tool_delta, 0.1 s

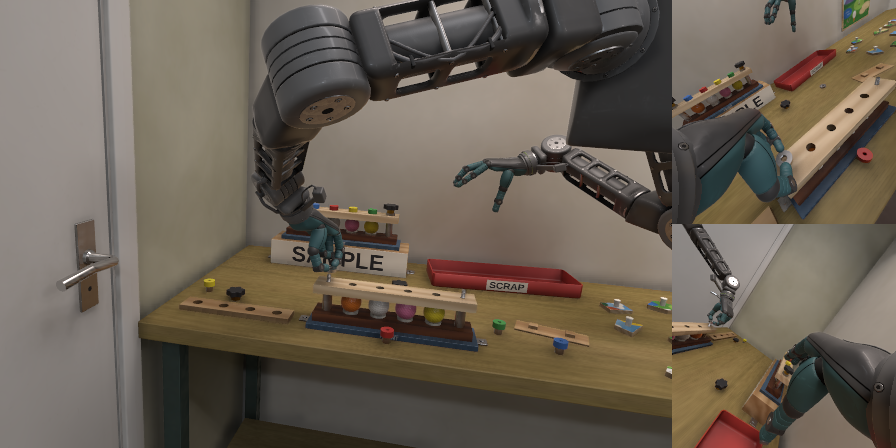R 375 166 1174, -50 87 0, -87 -50 2, 96, tips 15 -12 123, 21 106 124, 4 106 125, -13 107 122. L 6 295 880, 20 97 -12, -49 -1 -87, 10, tips 18 -29 107, 18 -63 108, 6 -45 64, -10 -42 56. Base. Camera 1263, 1 22 98, 100 -6 0

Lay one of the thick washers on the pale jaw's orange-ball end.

R500500500 L499501502497501499490t500495497i502509495m500500500r500501500 B500500500
